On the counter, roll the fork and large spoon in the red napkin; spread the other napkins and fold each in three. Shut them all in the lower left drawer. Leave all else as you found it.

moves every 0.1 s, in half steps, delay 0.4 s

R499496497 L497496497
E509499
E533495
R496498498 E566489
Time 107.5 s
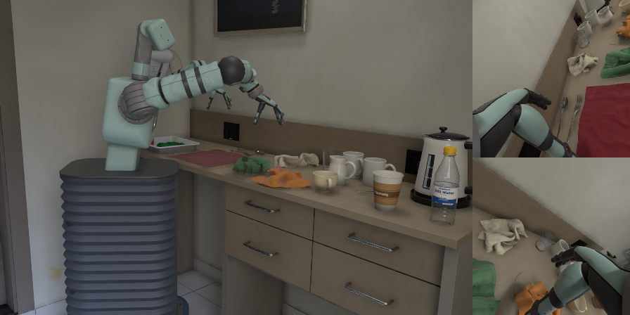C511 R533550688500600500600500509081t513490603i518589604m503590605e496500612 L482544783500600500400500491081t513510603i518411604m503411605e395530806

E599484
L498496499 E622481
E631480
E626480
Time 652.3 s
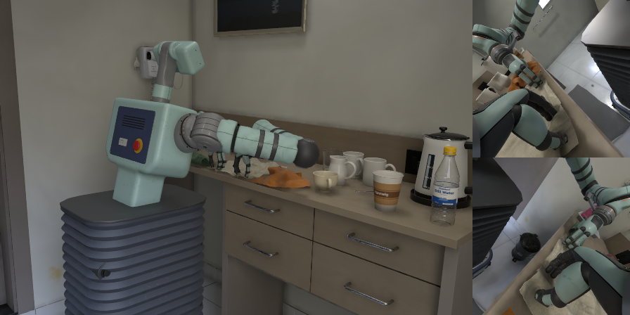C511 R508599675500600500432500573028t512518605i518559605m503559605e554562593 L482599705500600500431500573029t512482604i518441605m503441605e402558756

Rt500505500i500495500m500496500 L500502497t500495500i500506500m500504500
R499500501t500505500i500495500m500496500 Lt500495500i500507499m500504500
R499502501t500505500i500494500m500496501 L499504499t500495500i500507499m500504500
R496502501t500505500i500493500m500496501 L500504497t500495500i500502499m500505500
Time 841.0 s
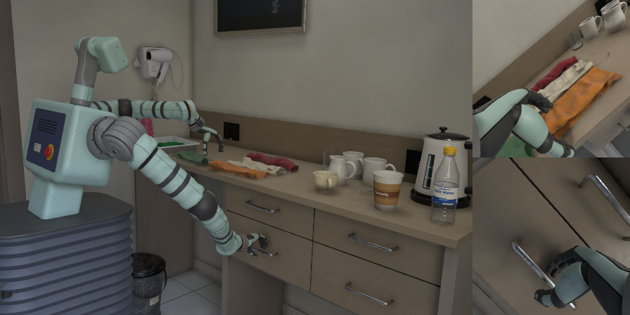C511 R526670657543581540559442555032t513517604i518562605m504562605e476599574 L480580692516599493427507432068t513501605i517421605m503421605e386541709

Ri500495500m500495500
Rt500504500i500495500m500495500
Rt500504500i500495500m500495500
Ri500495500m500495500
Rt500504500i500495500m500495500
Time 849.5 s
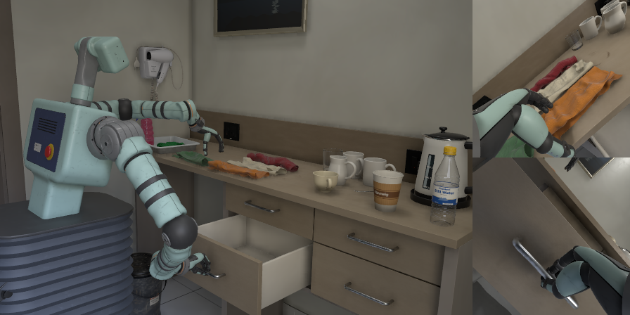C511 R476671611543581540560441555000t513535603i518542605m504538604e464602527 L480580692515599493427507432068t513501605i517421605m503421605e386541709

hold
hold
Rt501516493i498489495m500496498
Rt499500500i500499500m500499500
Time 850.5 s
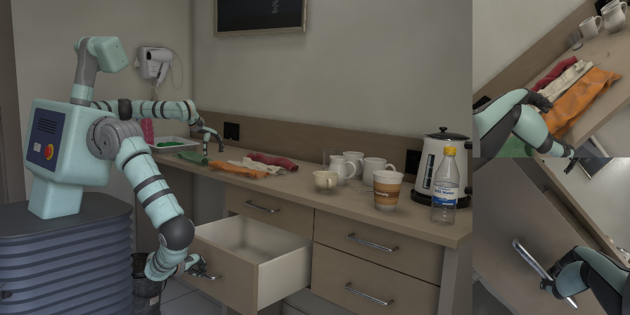C511 R473671609543581540559441555000t513531604i517545606m505539605e463602525 L480580692515599493427507432068t513501605i517421605m503421605e386541709

Rt500482501i500518499m499519500
Rt500489500i500512500m499514500
Rt500497500i500505501m499505500
hold
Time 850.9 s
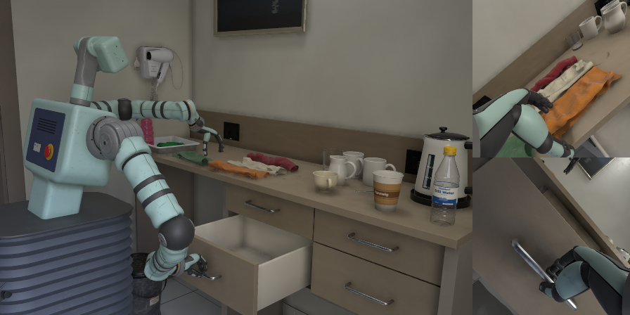C511 R473671609543581540559441555008t513527604i518549605m505546605e463602525 L480580692515599493427507432068t513501605i517421605m503421605e386541709

Rm499504501
hold
Rm499504501
Rm499504501
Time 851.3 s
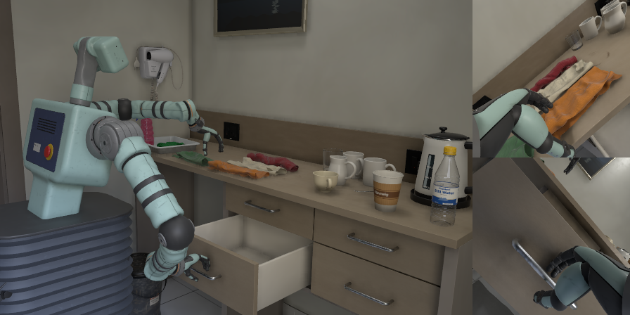C511 R473671608543581540559441555035t513515604i518564605m504562605e463602525 L480580692515599493427507432068t513501605i517421605m503421605e386541709

Rm499505501
hold
Rm500505501
hold
hold
Rm500505500
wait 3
Rm500505501
hold
hold
R496490498
R492482494
R489476491e508490491
R487474488m500498499e508488491
R487474488m500496499
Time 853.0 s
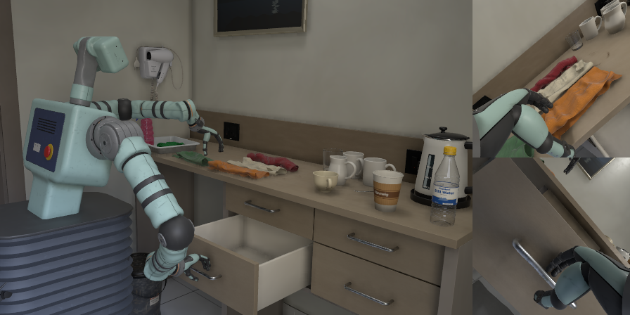C511 R473670608543581540559441555036t513515604i518564605m503565606e462602525 L480580692515599493427507432068t513501605i517421605m503421605e386541709

R485474489
R488476489
R489480491
R493488495
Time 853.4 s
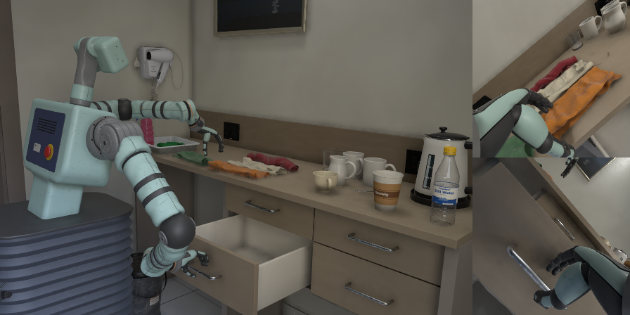C511 R470665606543581540559441555037t513515604i518564605m503566605e463599521 L480580692516599493427507432068t513501605i517421605m503421605e386541709

hold
hold
hold
hold
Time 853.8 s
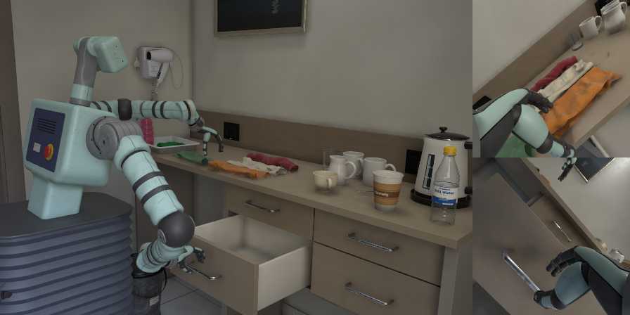C511 R468662604543581540559441555036t513515604i518564605m503564605e463598519 L480580692515599493427507432068t513501605i517421605m503421605e386541709

R499490501t500494500i500506500m500506500 Li500501500
R500482500t500488500i500512500m500511500 Lt500495501i500504501m500502500
R500470500499500501500t500488500i500512500m500511500 Lt500499500i500503500
R501456501497500503500 L497496503t500498500m500501500
R503442500497500503500e523470490 Lt500494500i500504500m500502500
R504432502497500503500e529464490 Lt500500499i500499500m500501500
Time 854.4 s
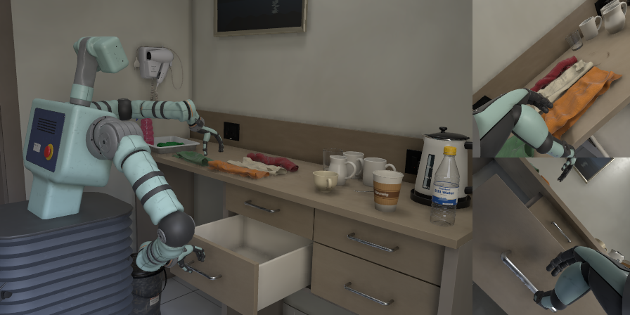C511 R469660604543581540559441555045t513511604i518569605m503569605e464597518 L480580692515599493427507432066t513500605i517422605m503421605e386541709

R511424506496500504500m500501500e527462492 L496498504t500499500i500501500
R515422514497500505500e530460498 Lt500502500i500498500
R523430525497500508500 L495496507t500501500
R535440536495498510500 L497496508
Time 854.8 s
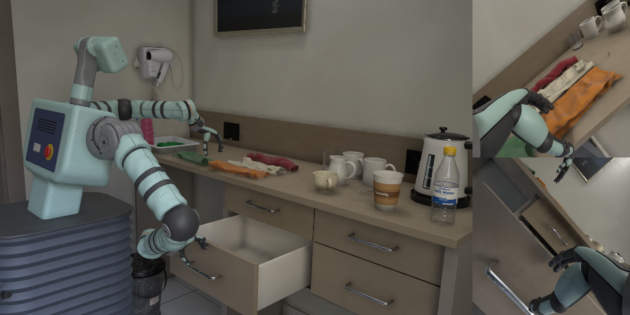C511 R469648604541583538561444557061t513503604i518576605m503576605e468590516 L480580692515599493427507432059t513496605i517425605m503423605e386541709

R542448548495498510500 L495498510
R547452557495498510500e544472541 L495498510
R547454560496498511500e545470545 L495496510
R547454560495498512500e541470546 L496496511
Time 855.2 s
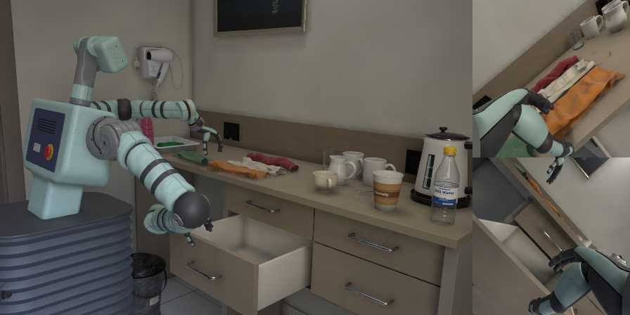C511 R475634609535587535564451559061t513502604i518576605m503576605e475582517 L479580693515599493427507432062t513498605i517424606m503423605e386541709

R543452558495498512500e538468543 L495496512
R536446553496498511500 L495496515
R527438551495498510500 L496496517501500499500
R519430552495498510500 L499496517503500497500
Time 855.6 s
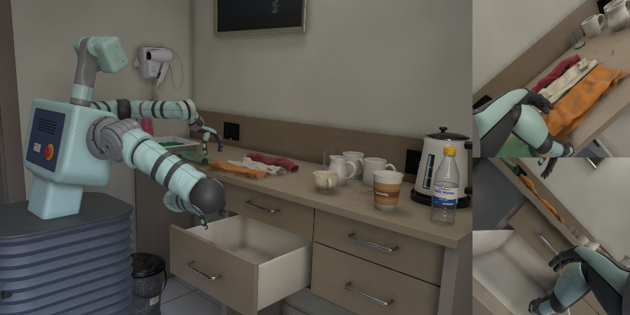C511 R486624622527591532567459562061t513502604i518576605m503576605e484576526 L479580696515599493427507432062t513498605i517424606m503423605e385542710

R514428552496498511500 L499496520502500496500
R511428549495498512500e525464550 L500496521502500496500
R511426549495500512500e524462554 L500496521503500497500
R510428550496500511500e519466555 L500498521503500497500
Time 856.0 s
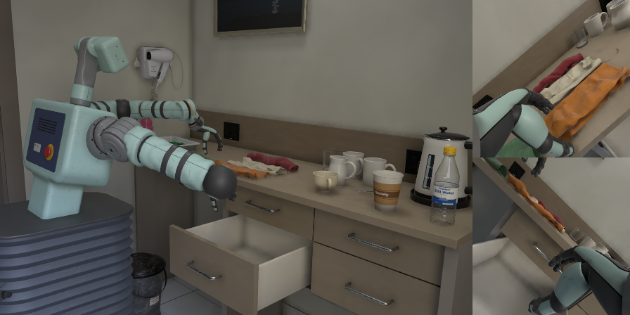C511 R493611634519594529569467564061t513502604i518576605m503576605e491569536 L479580700516599494427508432062t513498605i517424606m503423605e383542711

R514432555496498511500 L501498523503500497500
R516438558497498508500 L503496521502500496500
R519448564498500507500 L507496523
R521456569 L508496525501500499500
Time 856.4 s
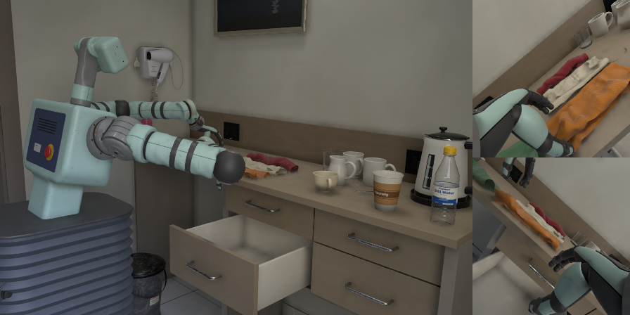C511 R495596645510596526571475566061t513502604i518576605m503576605e496560547 L480580705518598496427511433062t513498605i517424606m503423605e382543712

R524464572500500503500 L511498525
R527470575500500503500 L514498525503500497500
R528480577 L517498525
R528488577 L520498525
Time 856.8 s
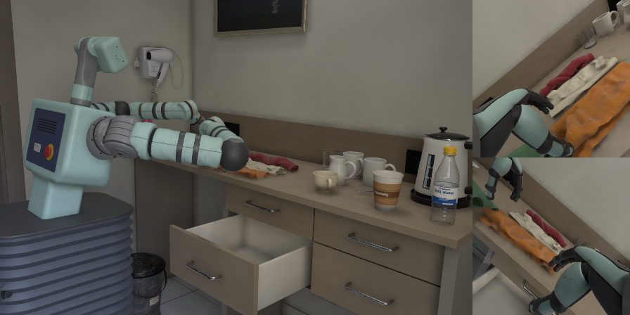C511 R500585660504597523572481567061t513502604i518576605m503576605e498556561 L482580710520598497427513433062t513498605i517424606m503423605e382544712

R531494577501500499500 L523498525502500496500
R532500576 L524498524
R531502571 L523500523503500497500
R529502563 L521500521
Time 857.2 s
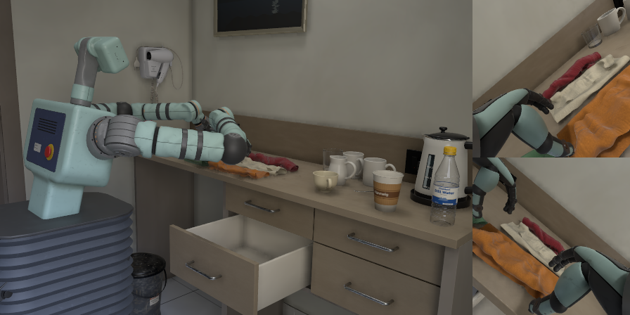C511 R506580677502597523572483567061t513502604i518576605m503576605e496555578 L486581716520598498427514433062t513498605i517424606m503423605e385545710

R524502551 L516498518503500497500
R517500538 L511498512
R511500525 L505498506
R506500513 L503496503
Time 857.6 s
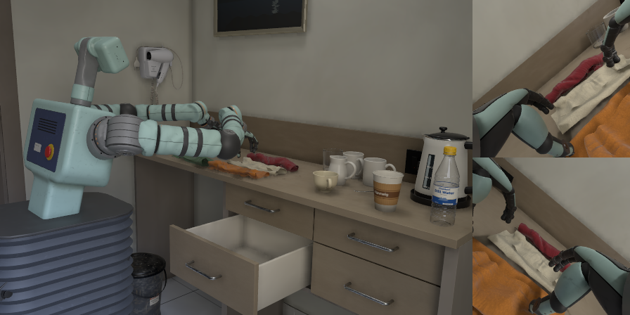C511 R513581693501597523572484567061t513502604i518576605m503576605e491555594 L492581722522598499427516433062t513498605i517424606m503423605e390546707

R502498506
hold
R497498497
hold
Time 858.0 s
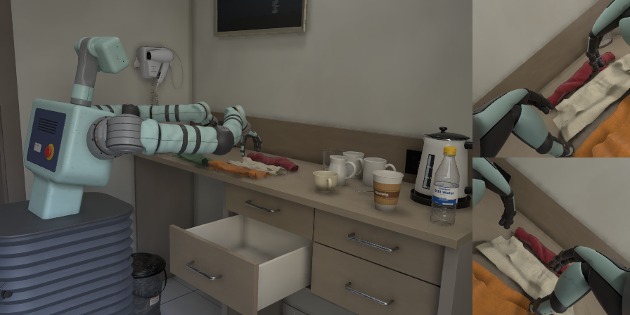C511 R516581700502597523572483567061t513502604i518576605m503576605e487554601 L494581724523597500427517433062t513498605i517424606m503423605e392546705

hold
hold
hold
R499498496 L497496497
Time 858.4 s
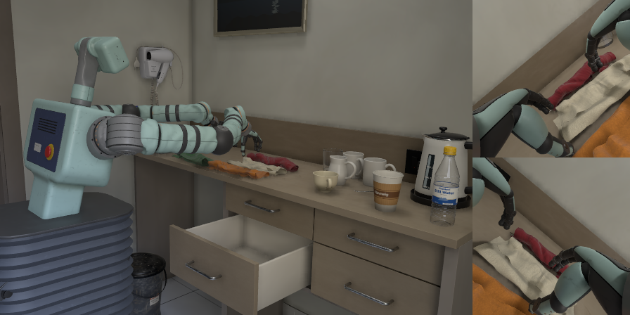C511 R517581700502597523572482567061t513502604i518576605m503576605e487554601 L494581724523597500428517433062t513498605i517424606m503423605e392546705

hold
R497496497
L497498497
hold
B503499500
B512497500
B524494500
B535490499
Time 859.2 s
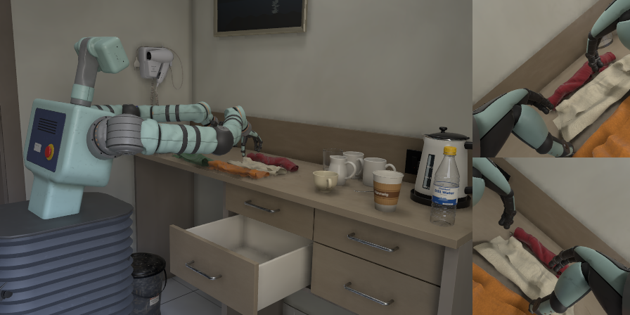C511 R517581700502597523572482567061t513502604i518576605m503576605e487554601 L494581724523597500428517433062t513498605i517424606m503423605e392546705

B543488499
B548487500
B548487500
B545488499
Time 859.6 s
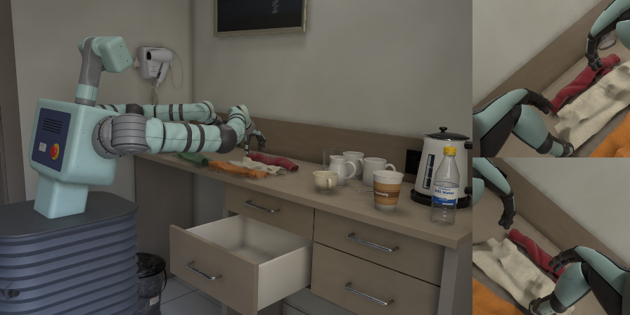C511 R525581704503597523572482567061t513502604i518576605m503576605e496554606 L503581728524597500428518433062t513498605i517424606m503423605e402546709

B538490499
B528492500
B517495500
hold
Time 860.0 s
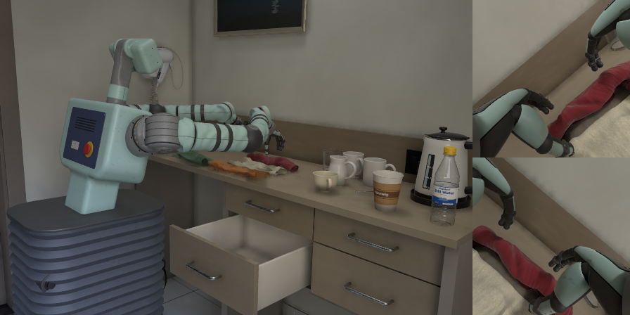C511 R546582715502597523573483567061t513502604i518576605m503576605e515554615 L523582739523597500427517433062t513498605i517424606m503423605e420546719

hold
hold
hold
hold
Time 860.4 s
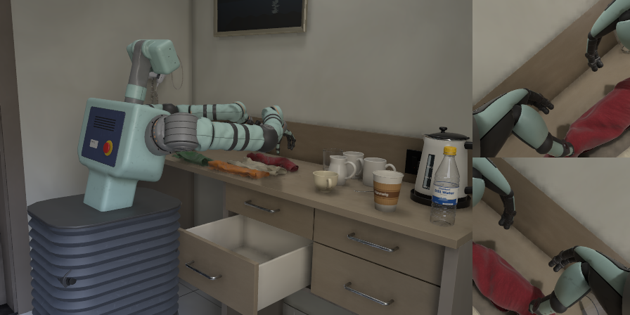C511 R554582719502597523573483566061t513502604i518576605m503576605e523554619 L531582742523597500427517434062t513498605i517424606m503423605e428546724

hold
hold
hold
hold
